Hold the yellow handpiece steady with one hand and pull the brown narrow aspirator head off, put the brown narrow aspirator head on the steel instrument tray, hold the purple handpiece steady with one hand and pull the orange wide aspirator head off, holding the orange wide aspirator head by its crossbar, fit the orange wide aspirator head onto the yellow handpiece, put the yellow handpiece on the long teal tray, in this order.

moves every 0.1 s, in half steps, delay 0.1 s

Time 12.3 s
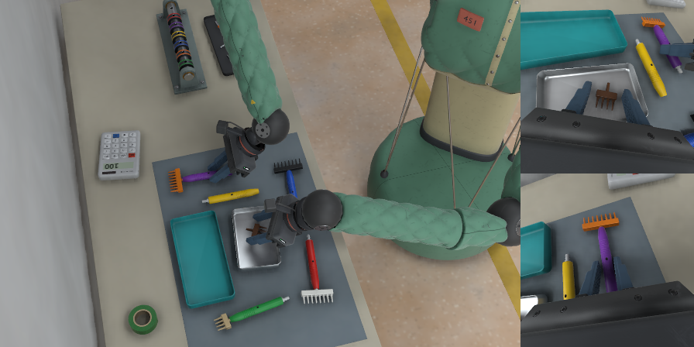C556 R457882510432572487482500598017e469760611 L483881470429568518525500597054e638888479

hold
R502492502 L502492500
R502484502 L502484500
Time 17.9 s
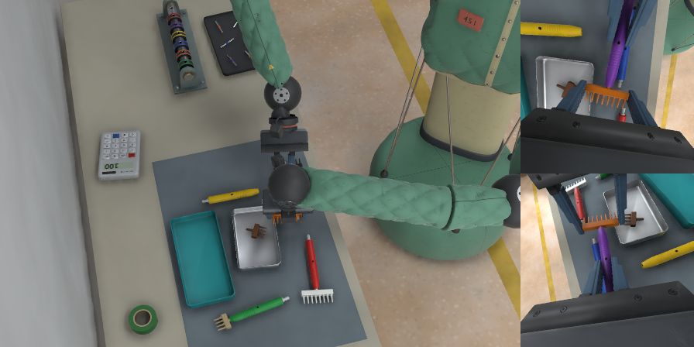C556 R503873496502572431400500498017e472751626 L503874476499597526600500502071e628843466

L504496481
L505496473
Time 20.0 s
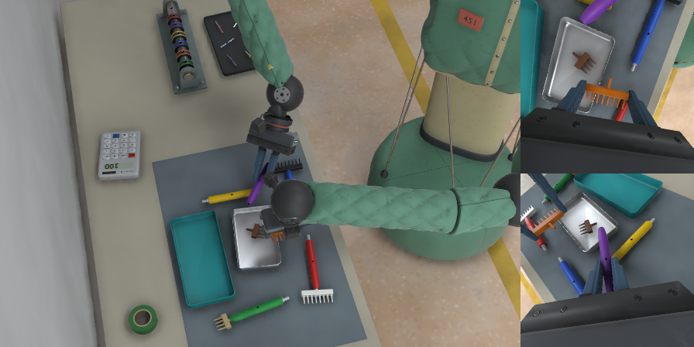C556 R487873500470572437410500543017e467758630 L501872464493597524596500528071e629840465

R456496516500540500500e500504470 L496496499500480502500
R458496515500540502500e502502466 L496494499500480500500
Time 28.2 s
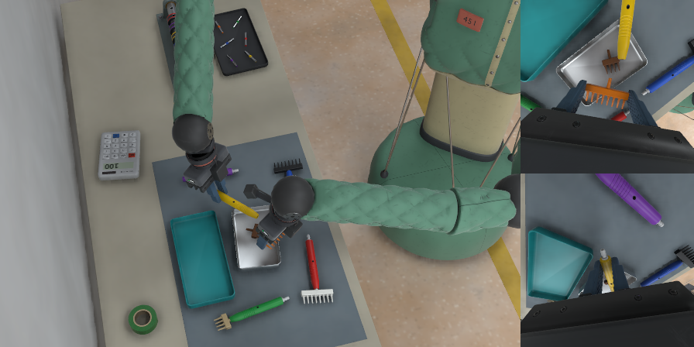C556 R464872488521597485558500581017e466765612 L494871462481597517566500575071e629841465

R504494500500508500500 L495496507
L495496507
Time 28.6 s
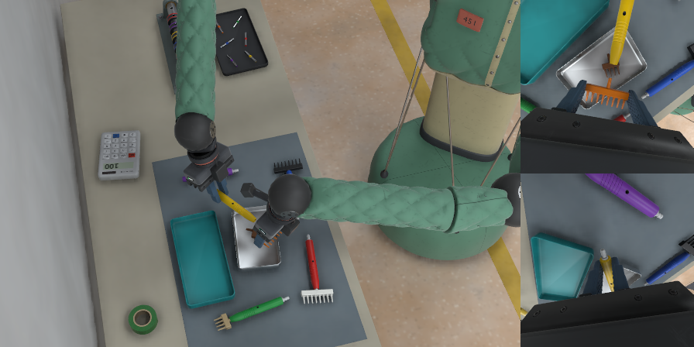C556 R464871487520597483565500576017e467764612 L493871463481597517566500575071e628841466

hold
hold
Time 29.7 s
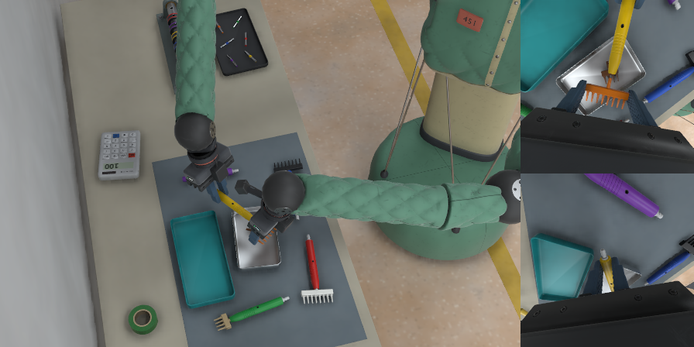C556 R464871487520597483565500576017e467764612 L490871465481597517566500575071e625840468

hold
hold
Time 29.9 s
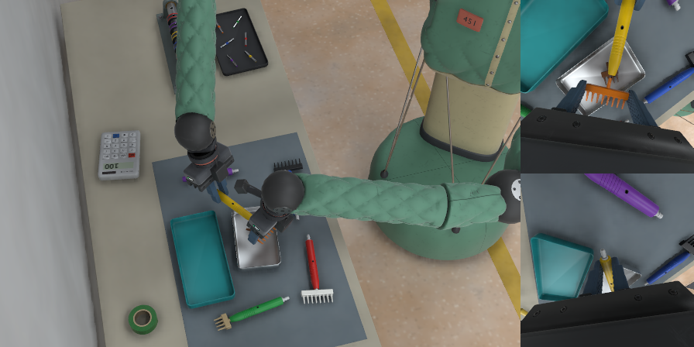C556 R464871487520597483565500576017e467764612 L489871465481597517566500575071e625840468

L502496504500498502500
L502496504502498504500
L500496504
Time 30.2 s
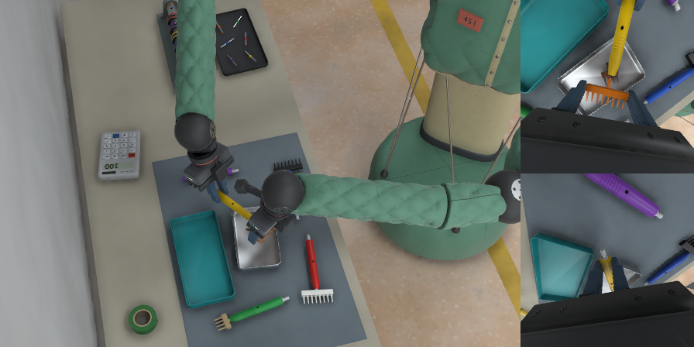C556 R464871487520597483565500576017e467764612 L489871465480597517565500576071e625840468

L499496506502500504500
L497496508
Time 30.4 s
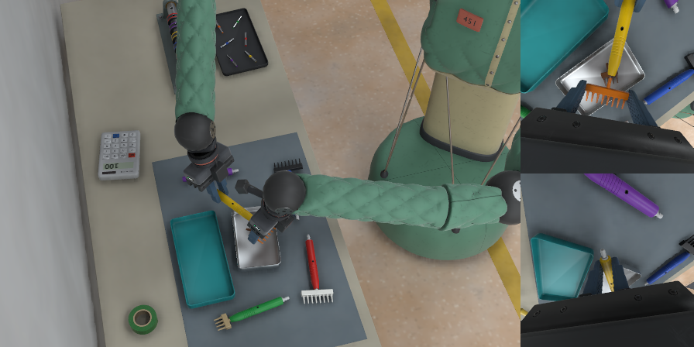C556 R464871487520597483565500576017e467764612 L489871465479596518565500576071e625841468

L497496506502500502500
L497496506
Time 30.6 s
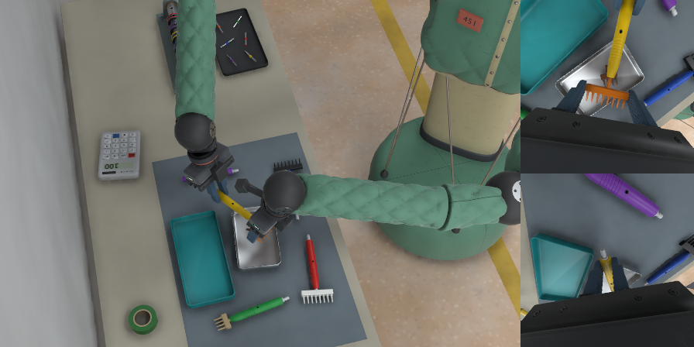C556 R464871487520597483565500576017e467764612 L489871466478596518565501576071e625841468

hold
hold
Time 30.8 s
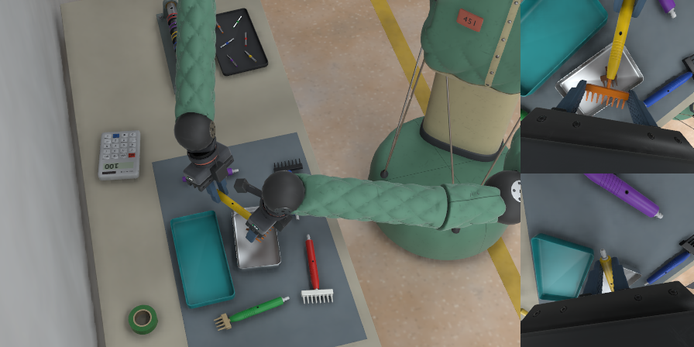C556 R464871487520597483565500576017e467764612 L488871467478596519565500576071e625841468

hold
L500496504
L499496506
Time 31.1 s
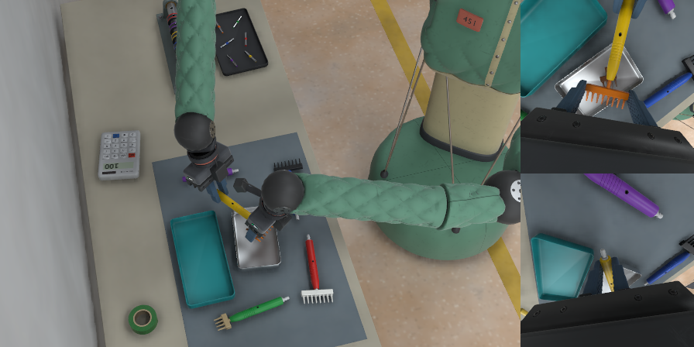C556 R464871487520597483565500576017e467764612 L488871467478596519565500576071e625841468

L495496509
R504498500498500500500 L491496511500500502500
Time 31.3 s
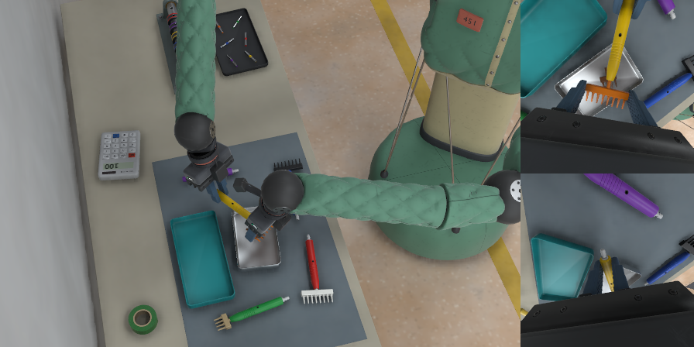C556 R464871487520597483565500576017e467764612 L488871467478596519565500576071e624841468

R506498499498500498500 L490496513e474510519
L488496514502500504500
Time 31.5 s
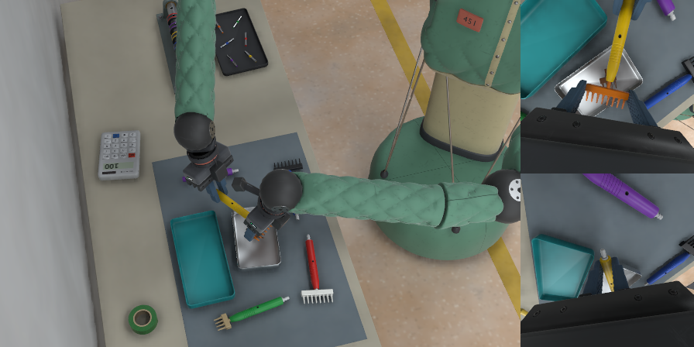C556 R464871487519597483565500576017e467764612 L487871468478596519565500576071e624841469

L486496516
R510498497498498498500 L486496518
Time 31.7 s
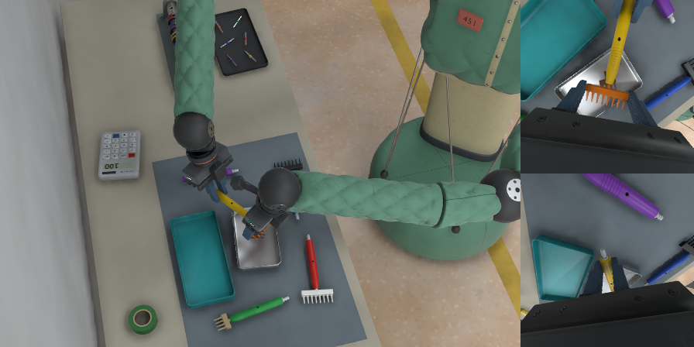C556 R464872488520596483566500576017e467764613 L486871468478596519565500576071e623842470

L488494518
L488494518
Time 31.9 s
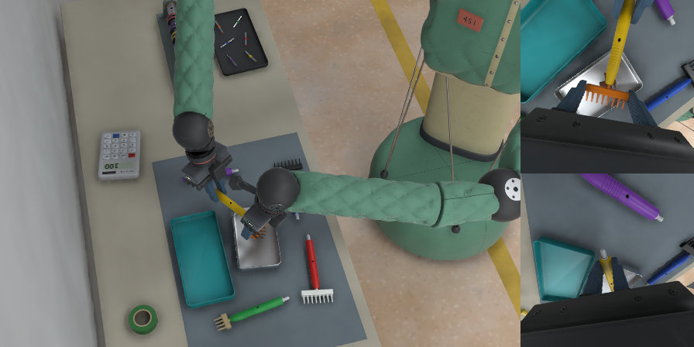C556 R463872488520597483566500575017e466764613 L485872469478596519565500576071e622842470

hold
hold
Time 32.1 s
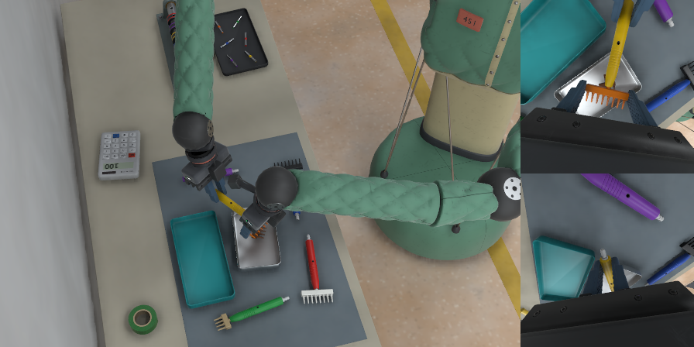C556 R463872488520596483565500576017e466764613 L485871469478596519565500576071e621842470

hold
L495496511
L499496508
R512494497500500500500 L504496503
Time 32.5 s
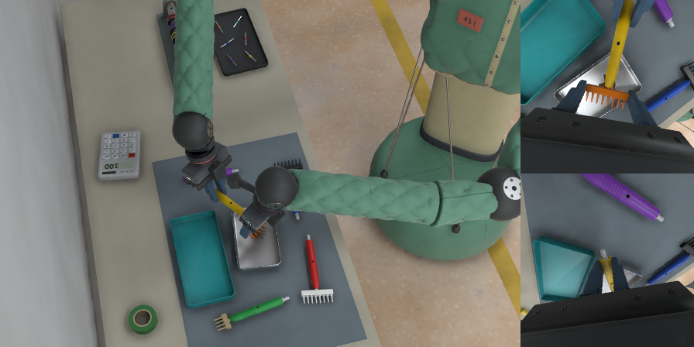C556 R463872488520596483565500576017e466764613 L485871469478596519565500576071e621842470

L508496499500500502500
R510494497500500500500 L510496497500500500500
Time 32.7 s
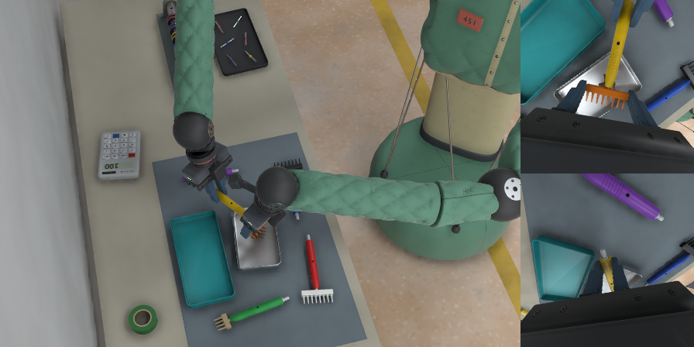C556 R464872488520597483565500576017e467764613 L485871469477596519565500576071e622842470

R506494499500500500500 L508496497
L506496497
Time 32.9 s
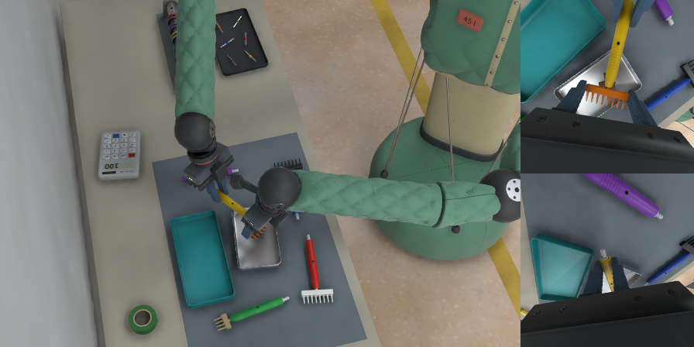C556 R464872487520597483565500576017e467764612 L486871469477596519565500576071e623842470

hold
hold
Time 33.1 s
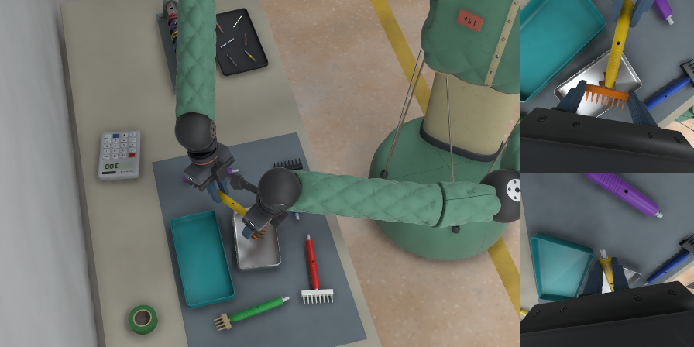C556 R465871487520597483565500576017e467764612 L486871469477596519565500576071e623842470

L504498500500500500525
hold
hold
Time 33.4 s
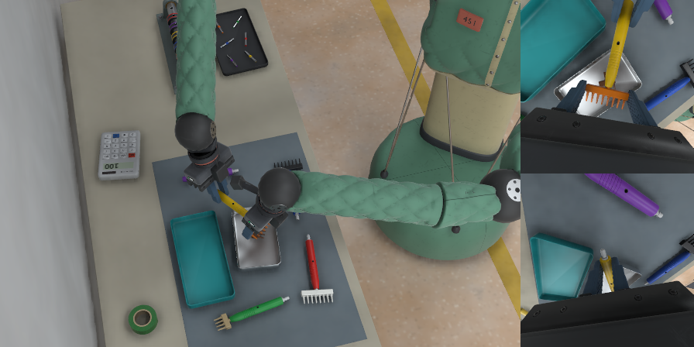C556 R465871487520597483565500576017e467764612 L486871469477595519565500576071e623842470

hold
L504496501
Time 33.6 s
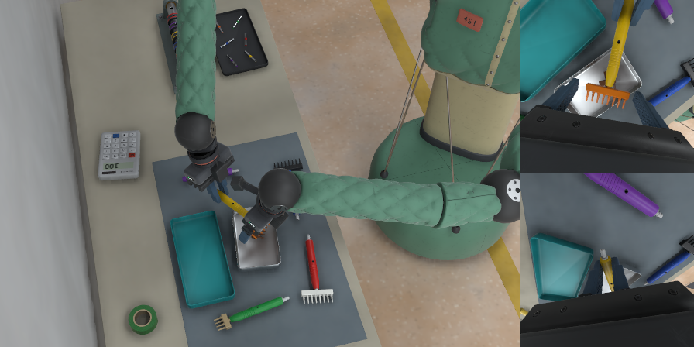C556 R464871487520597483565500576017e467764612 L486871468478596519565500576096e623842470

hold
L506492497
L511484493
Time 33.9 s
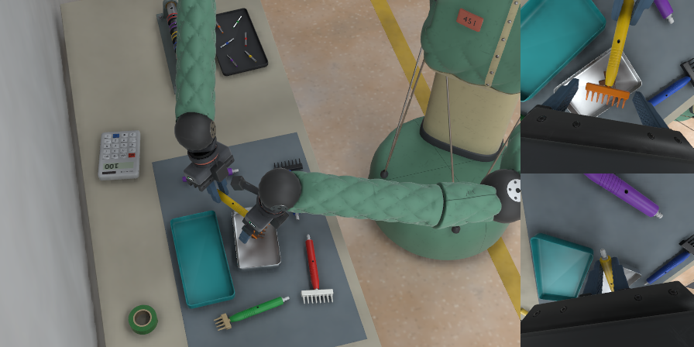C556 R464871487520597483565500576017e467764612 L486871468478596519565500576096e623842469

R502496498 L521472487
R499496494500504502500 L528462480
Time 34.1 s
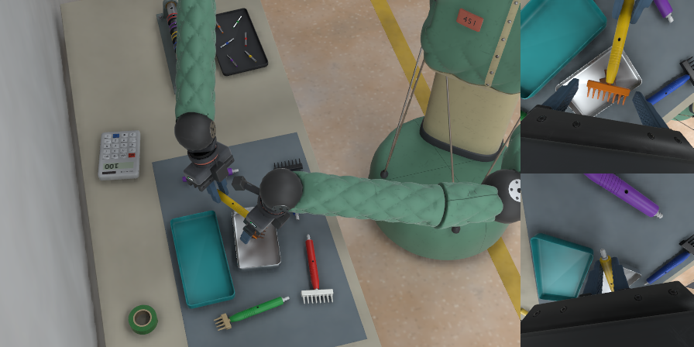C556 R464871487520597483565500576017e467764612 L487870467478596519565500576096e624842469

R494498487500512502500 L528458480498500500500
R487498475500522500500 L519462490
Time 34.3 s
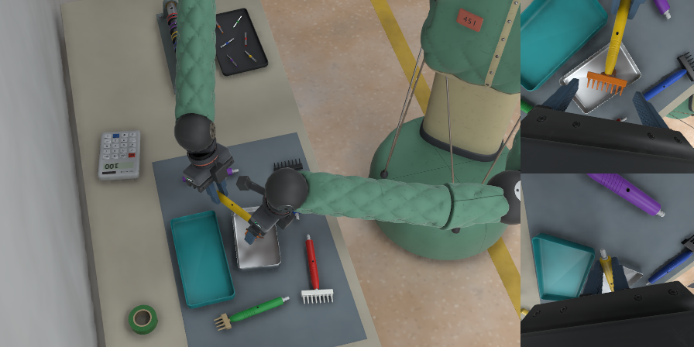C556 R464871486519597483567500574017e467764611 L490866465478596519565500576096e626840467

R479500464500530500500 L511470495500500498500
R472502455500538500500 L506476499500500498500
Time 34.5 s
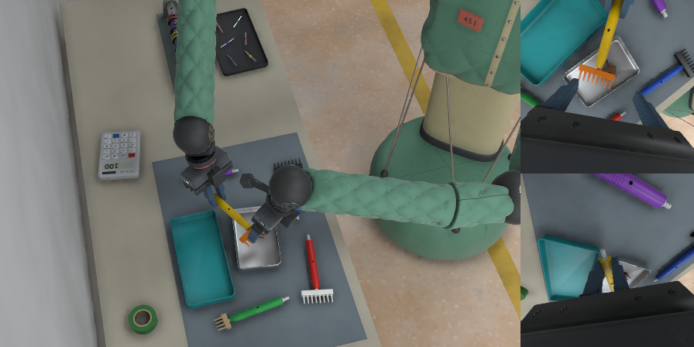C556 R462872483517597481573500568017e468763609 L492862464478596518565501576096e627838466

R472502451500540500500 L502480502498500498500
R472500449498542500500e503528443 L502478504498500498500
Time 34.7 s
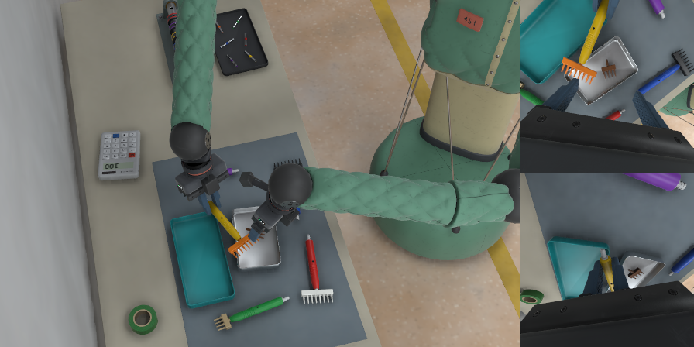C556 R459872478515597479582499557017e469763605 L492861464479596518565500576096e627837466

R474500453498540502500e503530443 L504478503
R473500457498538502500e505528443 L502478504498500498500
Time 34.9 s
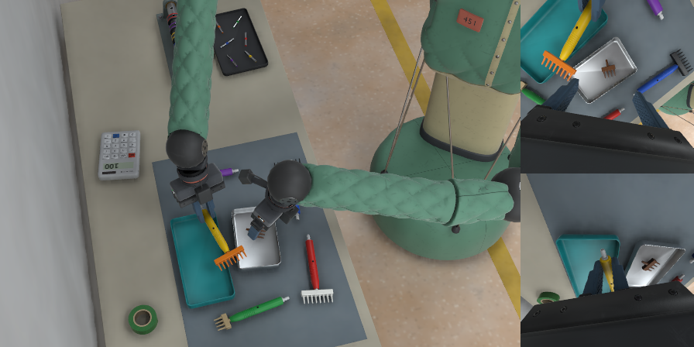C556 R456873473512597477590500544017e470763600 L492859464479596518565500576096e626835466

R479498462498532500500e504530449 L502482504
R485498474500524500500e499534460 L502486504
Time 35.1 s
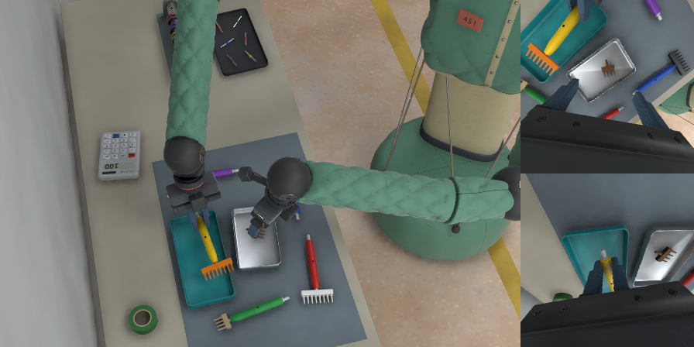C556 R452873468508597476595500532017e471764596 L492857464480597517565500576096e626834466

R492498485500514500500e496532470 L504492501
Re497526476
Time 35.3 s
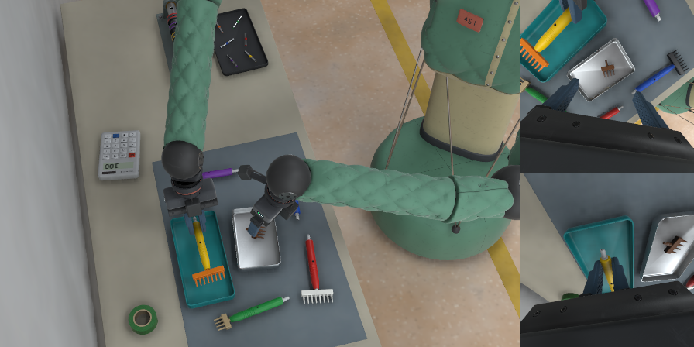C556 R451874465507597475597500524017e471766594 L492856464480597517565500576096e626833466

hold
hold
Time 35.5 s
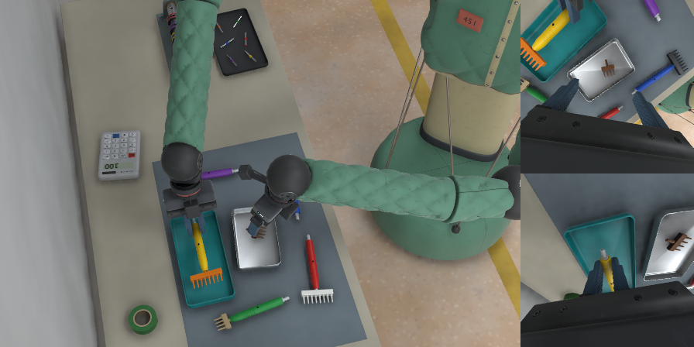C556 R451874465506597475597500523017e471766593 L492856464480597517565500576096e626833466

hold
R502502502
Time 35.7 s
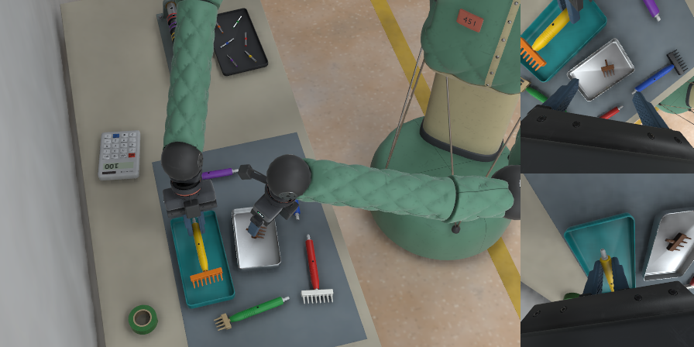C556 R451874465506597475597500524017e471766593 L492856464480597517565500576096e626833466

R502510502
R502518502
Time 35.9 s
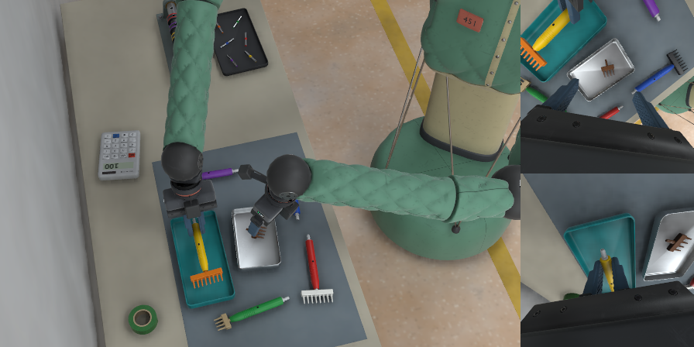C556 R451875465506597475597500524017e471766593 L492856464480597517565500576096e626833466

R502524502
R502526502
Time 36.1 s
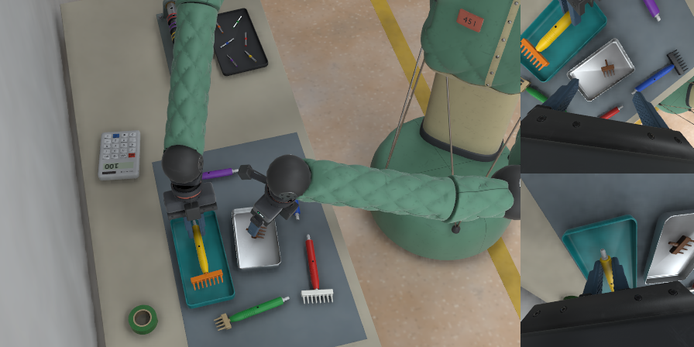C556 R451877465506597475597500524017e471767593 L492856464480597517565500576096e626833466

R504524501
R504514501
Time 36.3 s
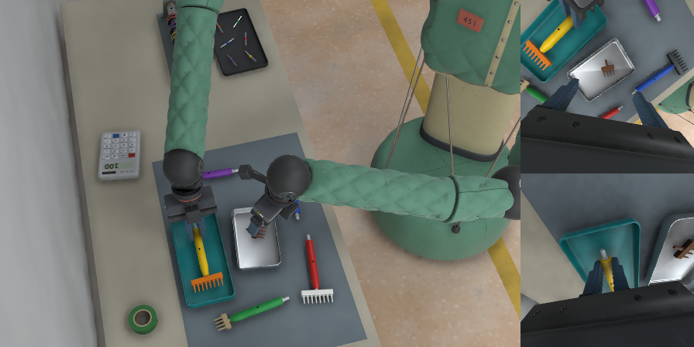C556 R451880465506597475597500524017e470769592 L492856464480597517565500576096e626833466

R504506501
R502500502
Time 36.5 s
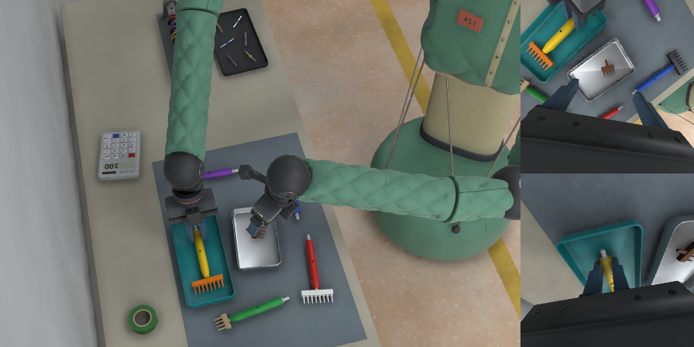C556 R451882465506597475597500524017e470770591 L492856464480597517565500576096e626833466

hold
hold
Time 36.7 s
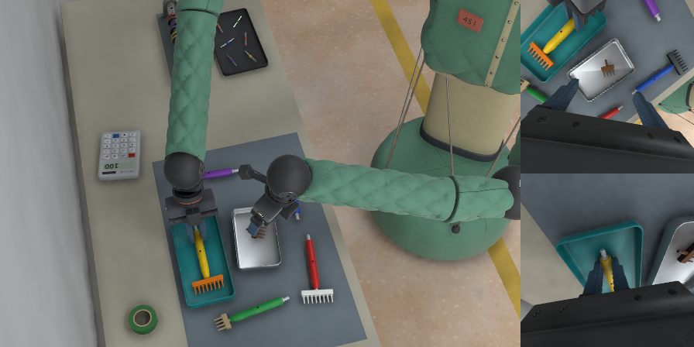C556 R451882465506597475597500524017e470770591 L492856464480597517565500576096e626833466

hold
R502496502500500500524
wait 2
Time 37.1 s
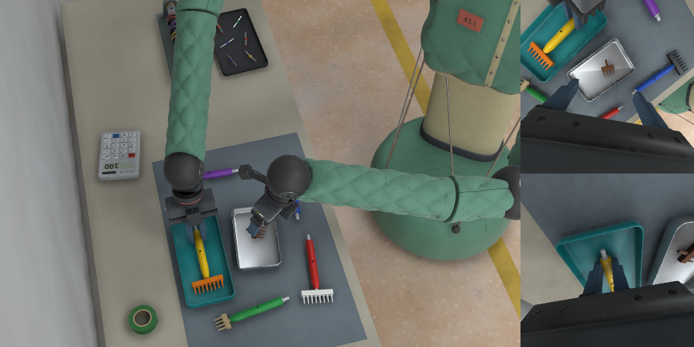C556 R451882465506597475597500524017e470770591 L492856464480597517565500576096e626833466

hold
hold
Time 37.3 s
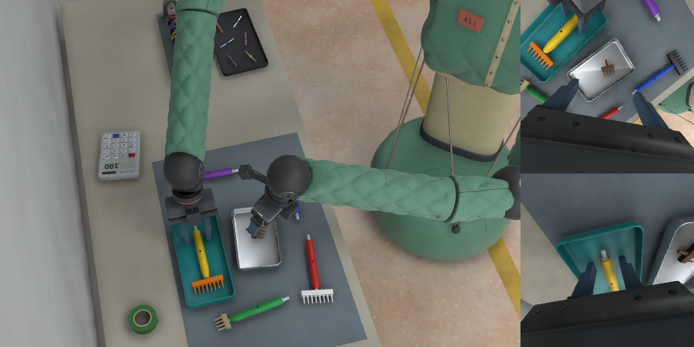C556 R451883465506597475597500524041e470770591 L492856464480597517565500576096e626833466

hold
R504492500
R504484500
R502472502
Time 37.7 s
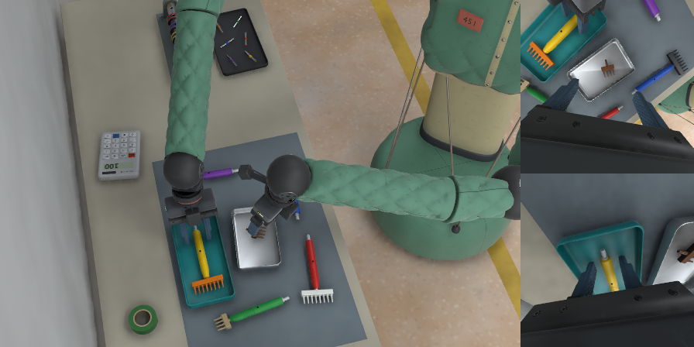C556 R451882465506597475597500524041e470770591 L492856464480597517565500576096e626833466

R502458502
R496442502
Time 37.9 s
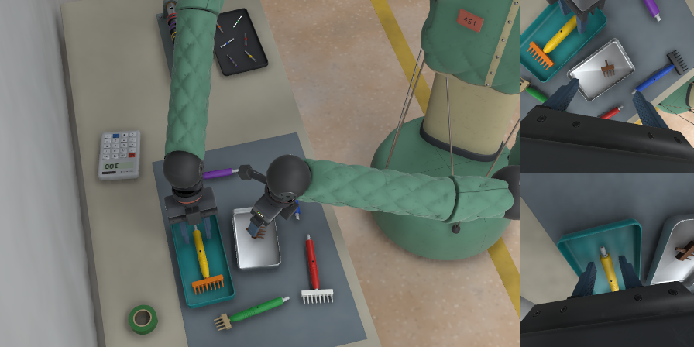C556 R451880465506597475597500524041e470770592 L492856464480597517565500576096e626833466

R490430503
R480424504e503494496
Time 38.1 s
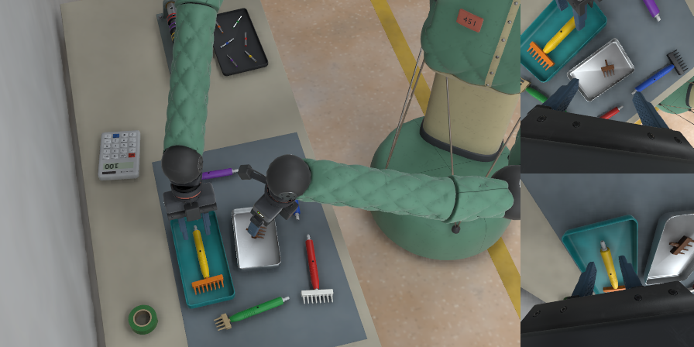C556 R450875465506597475597500524041e470768593 L492856464480597517565500576096e626833466

R472424503
R472432503
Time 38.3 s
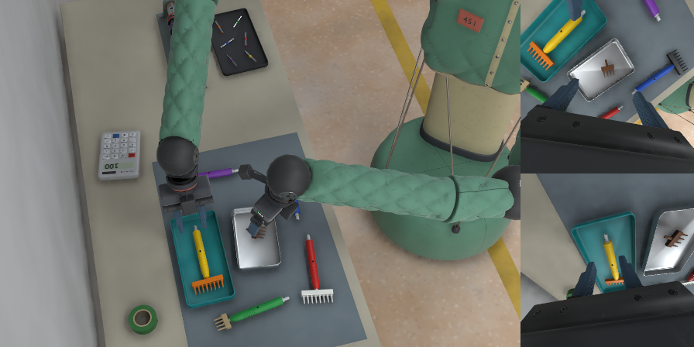C556 R448868466506597475597500524041e471765595 L492856464480597517565500576096e626833466

R482452502
R490470501
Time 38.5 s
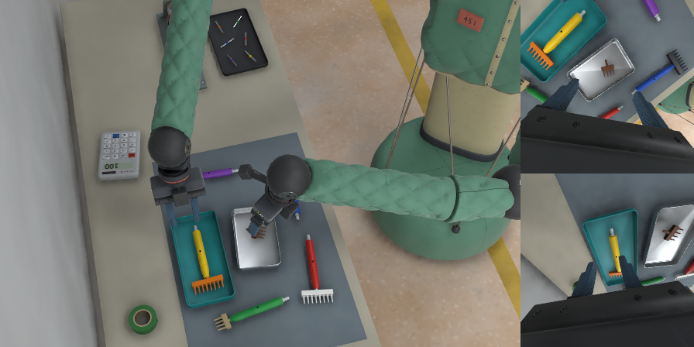C556 R445861466506597475597500524041e471764597 L492856464480597517565500576096e626833466

hold
hold
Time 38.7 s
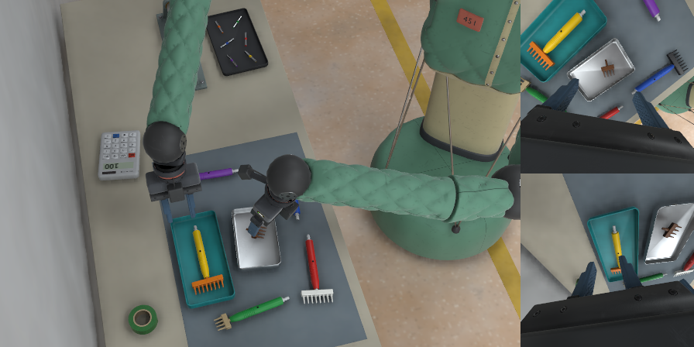C556 R443858466507597475597500524041e471763597 L492856464480597517565500576096e626833466

hold
hold
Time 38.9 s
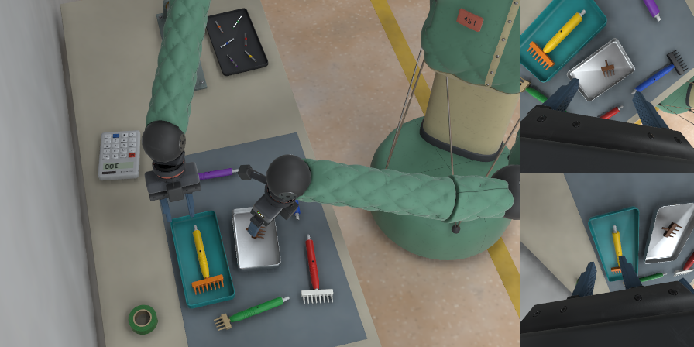C556 R443857466506597475597500524041e471763597 L492856464480597517565500576096e626833466

hold
hold
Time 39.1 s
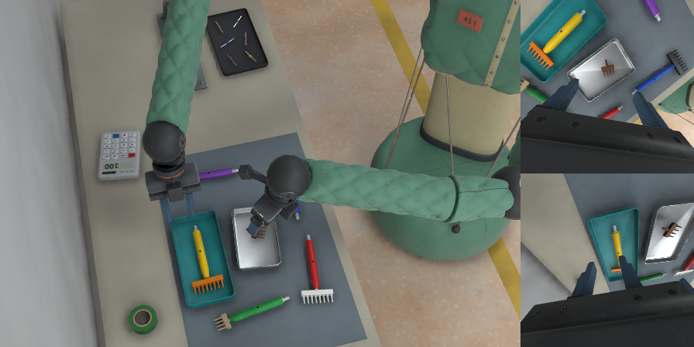C556 R443857466506597475597500524041e471763598 L492856464480597517565500576096e626833466

hold
hold
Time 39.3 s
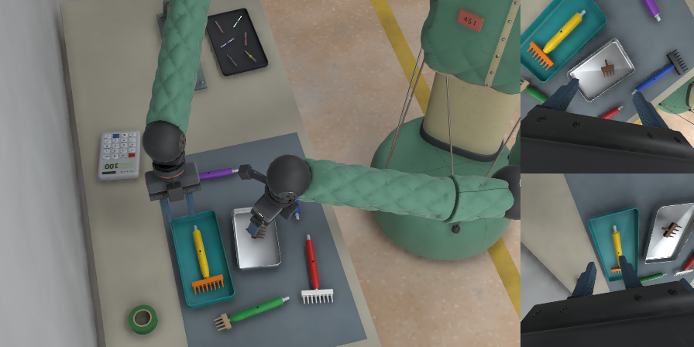C556 R443857466506597475597500524041e471763598 L492856464480597517565500576096e626833466

hold
hold
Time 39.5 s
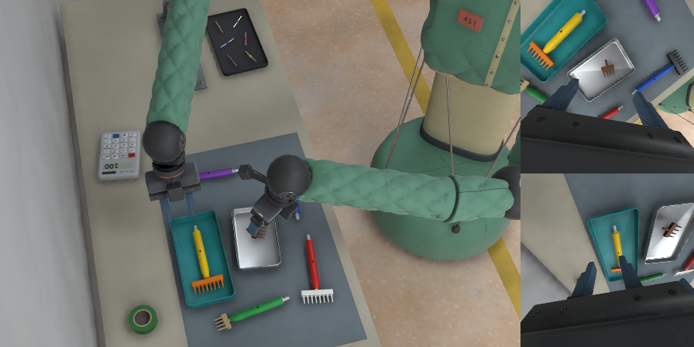C556 R443857466506597475597500524041e471763598 L492856464480597517565500576096e626833466

done
